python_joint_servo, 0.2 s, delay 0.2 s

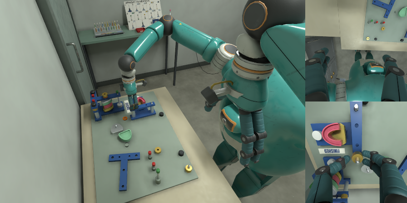R joints 112 84 -99 104 103 -74 -53, 480 -331 107, 0 0 -100, -4 100 0, 28, tips 0 -23 145, 12 22 146, -12 23 146. L joints 128 66 -54 106 -51 115 -7, 343 146 406, 0 0 -100, 0 -100 0, 126, tips 0 75 145, 12 -74 147, -12 -74 147. Torso joints 442. Base. Camera 565 336 707, -21 -72 -66, -95 30 -2
right.servo_j([1.947, 1.469, -1.736, 1.812, 1.803, -1.286, -0.920])
right.gripper.move(0.028)
right.move_thumb(0.000, -0.023, 0.145)
right.move_index(0.012, 0.022, 0.146)
right.move_middle(-0.012, 0.023, 0.146)
left.servo_j([2.238, 1.148, -0.948, 1.854, -0.891, 2.014, -0.115])
left.gripper.move(0.126)
left.move_thumb(0.000, 0.075, 0.145)
left.move_index(0.012, -0.074, 0.147)
left.move_middle(-0.012, -0.074, 0.147)
torso.move(0.442)
base.move(0.000, 0.000, 0.000)

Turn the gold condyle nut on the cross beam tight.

right.servo_j([1.891, 1.462, -1.678, 1.807, 1.782, -1.299, -1.857])
left.servo_j([2.226, 1.148, -0.952, 1.858, -0.895, 2.007, -0.119])
torso.move(0.445)
